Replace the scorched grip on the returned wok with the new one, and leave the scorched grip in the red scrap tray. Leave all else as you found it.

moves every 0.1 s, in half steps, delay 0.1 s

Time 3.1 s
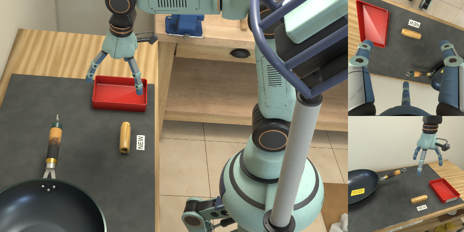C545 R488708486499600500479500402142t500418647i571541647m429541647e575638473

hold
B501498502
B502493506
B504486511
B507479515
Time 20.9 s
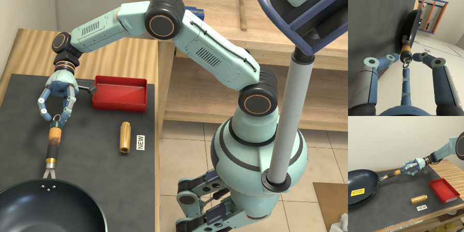C545 R448742471503526404462411474035t500474646i522512647m478513647e517678517

R500498500505530388500
R500500500503530386500
R500500500503532386500
R500500500503532386500
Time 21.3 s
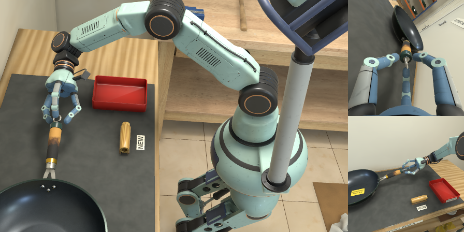C545 R447742471504527404405472489035t500474646i522512647m478513647e517678517

R500500500503530388500
R500500500503530388500
R500500500503530386500
R500500500505530388500
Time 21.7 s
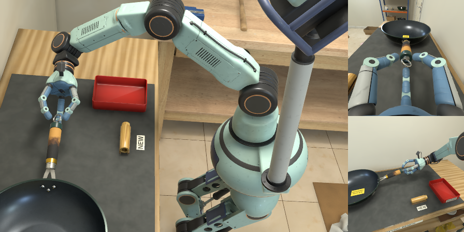C545 R447742471503526404416554512035t500474646i522512647m478513647e517678517

R500500500505530386500
R500500500503530388500
R500500500503530388500
R500500498505530388500
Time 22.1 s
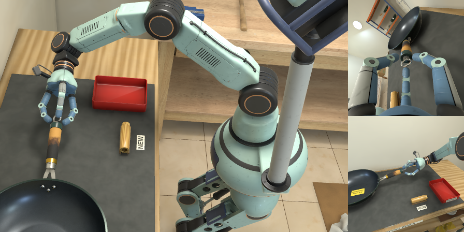C545 R447742471504526404489596525035t500474646i522512647m478513647e517679517

R500500496505530386500
R500498496505532386500t500505500i495497500m504497500
R498498496505530388500
R498498496505530392500m504497500
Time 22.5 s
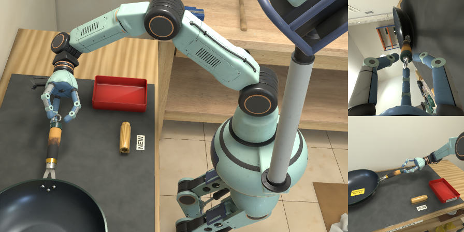C545 R447742470504526404569569521033t500475646i521512647m479513647e517678516

R498500498503524410500t500505500i495497500m504497500
R500500498501518434500t500505500i495497500m504498500
R500500498501510466500i495497500m504498500
Rt500505500i495497500m505498500
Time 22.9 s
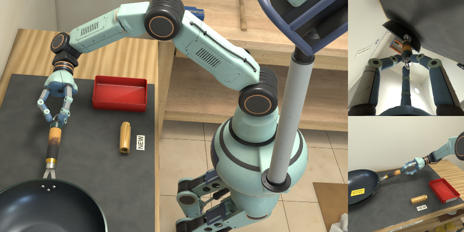C545 R447742470504526403599510506020t500482646i515509647m484509647e517678516

Rt500505500i495497500m504497500
Ri495497500m504497500
Rt500501500i495497500m505497500
Rt500499500i494497499m505497500
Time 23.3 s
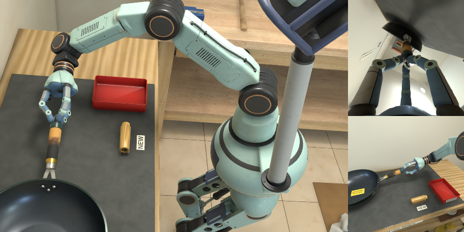C545 R447741470503526403600505505010t500486647i511506647m488507647e517678516

R500500498500498504500t500502499i497498498m502499499
R500500498500492528500t500510495i488493492m511494493
R500500498497486556500t500518490i478488484m520490485
R502500498497478584500t500518490i475485481m523489483
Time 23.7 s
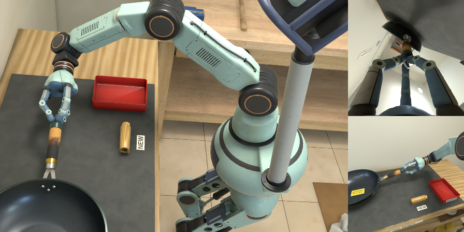C545 R447741470504526404599514507007t500487646i509506648m489504647e517678516

R502500498495472606500t500511494i478488484m520493487
R502500498495470614500
R504500498495470614500t500511494i476486482m521493486
R504500498495470612500t500512492i473485479m523491484
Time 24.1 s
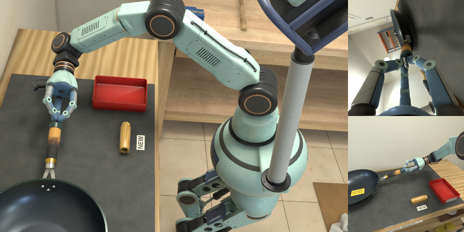C545 R447742470503527404561576523001t500495643i509505647m491501645e518678516

R504502500495468614500t500513492i472484478m524491483
R502502500497468614500
R502502500496468616500m524491483
R502502500494468616500
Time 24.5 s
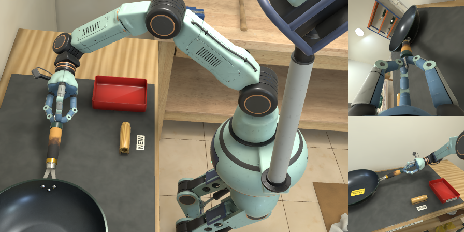C545 R448742470503527404480594526000t500495643i509506647m491500645e518677516

R500504500494468616500
R498502500495468614500
R498502500497468614500
R498502500497468614500
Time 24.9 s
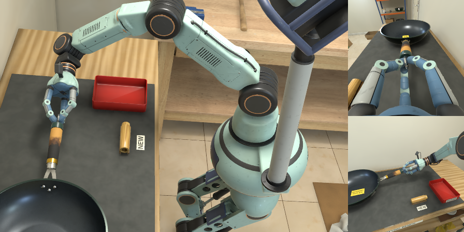C545 R448743470502526403411545510000t500495643i509506647m491500644e518678516

R498502500497468614500
R498502500496468616500
R496502500498470616500
R496500500499470614500
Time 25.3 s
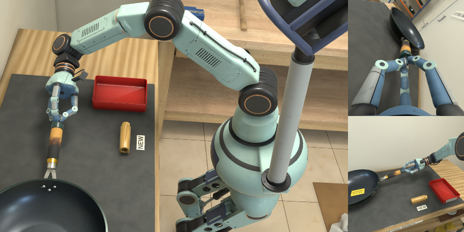C545 R448743470503525403409462487000t500495643i509506647m491500644e517679517

R496500498497470614500
R496500498497470614500
R498500498498470616500
R498498498498470616500
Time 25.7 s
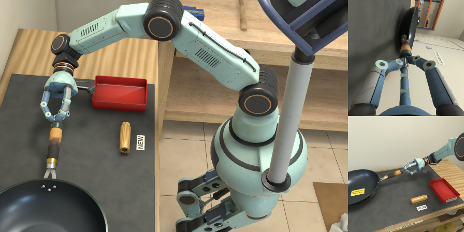C545 R447742470503525403473407475000t500495643i509506647m491500644e517680517

R498498500497472610500i473484478m523491483
R498498502497478586500t500505496i482489486m515495490
R500498502499484562500t500491501i499499495m499504498
R500496504499492534500t500481504i512506499m488511502
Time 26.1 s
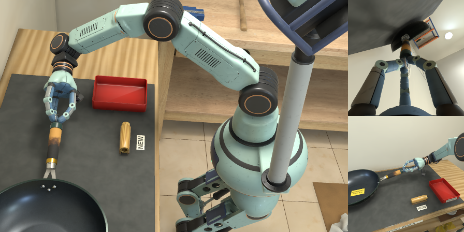C545 R447742470504525403550416480001t500495643i509506647m491500644e517680517

R500496506t500481504i514508500m487511503
Rm488511503
R500500502i507504501m494505501
Ri502501500m498503500
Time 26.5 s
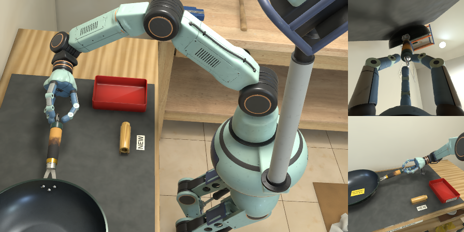C545 R447741471504526403563425482030t500476646i520512646m480510646e517679517

hold
R500500500500502496500
R502500500502508472500
R502500500503514444500
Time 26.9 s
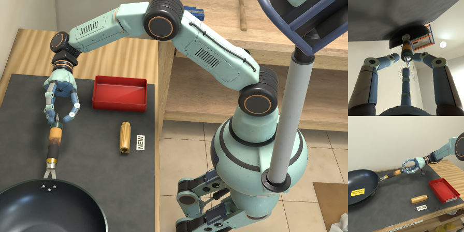C545 R447742471504526403562424482035t500475647i522513646m478513646e517679517

R502502500503522420500
R502502500504526402500
R504500500505528394500
R504500500505528392500
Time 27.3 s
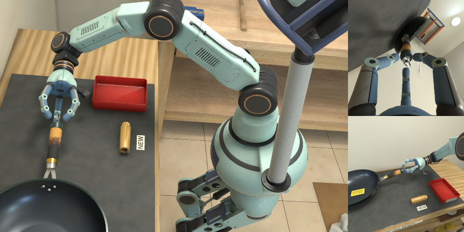C545 R447742471504526404509404474035t500475647i522513646m478513646e517679517

R502500500505528392500
R502500500505528390500
R502500500505528392500
R500500500505530392500
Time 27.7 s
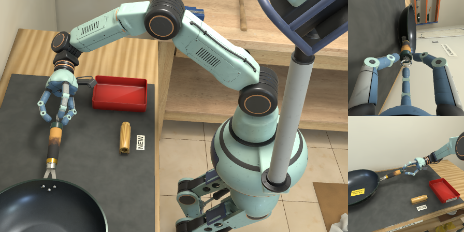C545 R448742471504526404432430478035t500475647i522513646m478513646e517678517

R500500500505530392500
R500500500503530390500
R500500500503528392500
R500500500505528392500
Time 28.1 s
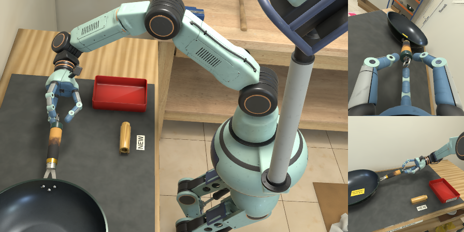C545 R448742471504526404400504497035t500475647i522513646m478513646e517678517

R500500500505528392500
R500500500505530390500
R500502500505530392500
R500500500505528392500
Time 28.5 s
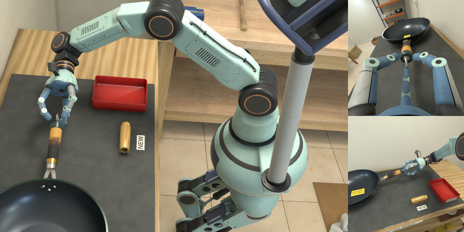C545 R448742471504526404436574517035t500475647i522513646m478513646e517679517

R500500500505528392500
R500500500505528392500
R500500498505530392500
R502500498505530390500
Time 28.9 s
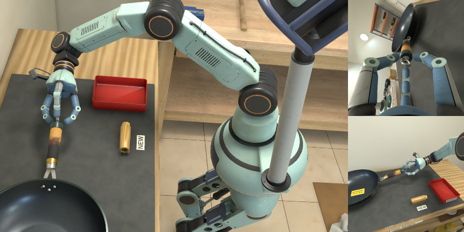C545 R448742471505526404513596526035t500475647i522513646m478513646e517679517

R502500498505530392500
R502500498505528392500t500505500i496498500m504498500
R502500496505528390500
R502500496505528396500t500505500m504498500
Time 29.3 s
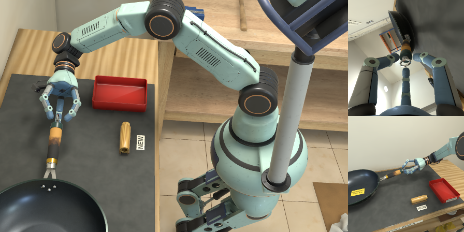C545 R448742471504526403583553518034t500476647i522512646m478513646e517678517

R502500498505524414500t500505500i496498500m504497500
R502500498503516438500t500505500i496498500m504497500
R500502498503508466500t500505500i496498500m504497500
Rt500505500i496498500m504498500
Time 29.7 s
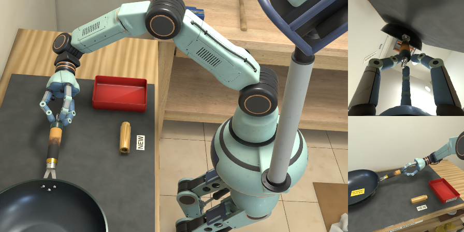C545 R449742470504526403600491502022t500482647i517510646m483510647e518678516

R500500500t500505500i496498500m505498500
Rt500505500i496497500m505498500
Rt500503500i496497500m505497500
Rt500500499i496497500m505497500
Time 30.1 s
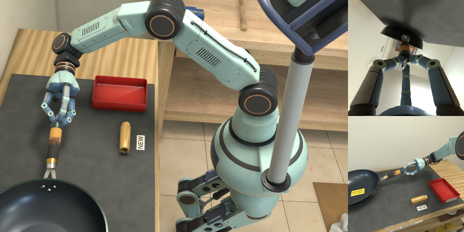C545 R449742470504526404599487501012t500487647i513508647m488507647e518678516

R500500500500500504500i496498500m505497500
R500500500498494526500i495498500m500500499
R500502500498486554500i495497500m499500499
R500504500495478582500t500504498i495496496m506495496
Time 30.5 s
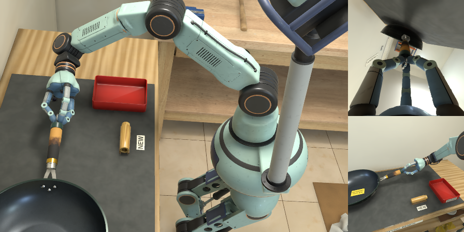C545 R449742470504526404600495503006t500487646i509506647m492506647e518678516

R498502500496472600500t500512494i486490489m517490490
R498502500495470606500t500517491i481487484m522487485
R498502500495470610500t500513494i485490489m516492490
R498502500495472608500t500513493i484490488m515492490
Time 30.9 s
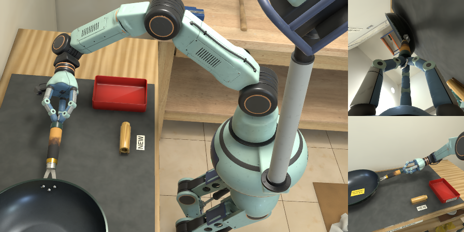C545 R448743470504526404578560520000t500489646i506505646m496501644e517678516

R498500500495470610500t500514493i483489488
R498500500495470610500t500514492i483488487m516491488
R496500500495470610500t500515491i482488486m517491487
R498500500495470608500t500516491i481487485m518490486
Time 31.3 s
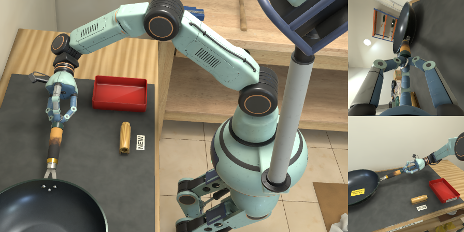C545 R448743470504526404505596526000t500489646i506505646m496501644e517679517

R498498500495470608500t500517490i480487484m519490485
R498498500495472608500i479486483m520489485
R498498500495472610500t500518489i478486482m521489484
R498498500495470608500t500519488i478485481m522488482
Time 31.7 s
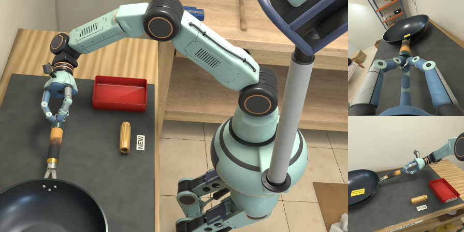C545 R447743470505526404429568515000t500489646i506505646m496501644e517679516

R498498500495470610500i477485481
R500498500495472608500
R500498500495472610500
R500498498495470608500
